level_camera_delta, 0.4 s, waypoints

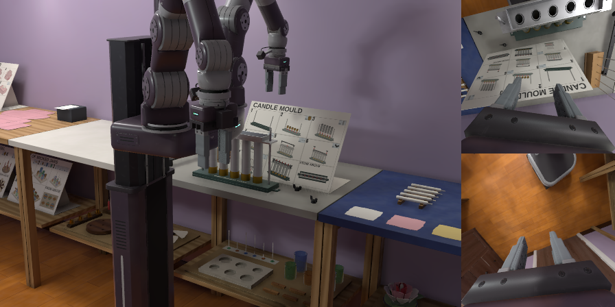R -32 334 1176, 0 100 1, 76 0 65, 47. L 170 318 2082, -1 100 -1, -56 0 83, 66. Base. Camera 649, 0 26 97, 100 -1 0

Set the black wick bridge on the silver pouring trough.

R500500501 L525517515500527500500
